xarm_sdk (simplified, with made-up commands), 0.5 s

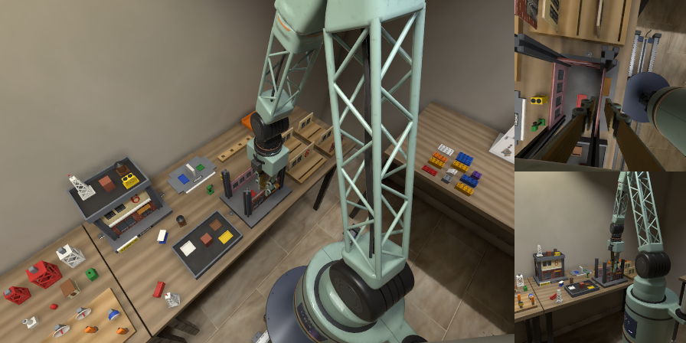R 13 -451 98, 0 0 -100, -19 98 0, 24. Base. Camera 343 -22 930, -33 -49 -80, -83 55 1
arm.set_servo_cartesian([13.5, -450.8, 98.1, -180.0, 0.0, -168.9])
arm.set_gripper_position(116)
base.move(0.0, 0.0, 0.0)

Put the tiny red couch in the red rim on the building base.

arm.set_servo_cartesian([59.8, -442.7, 205.4, -180.4, -0.1, -175.8])
arm.set_gripper_position(339)
base.move(-0.2, -0.2, 0.0)
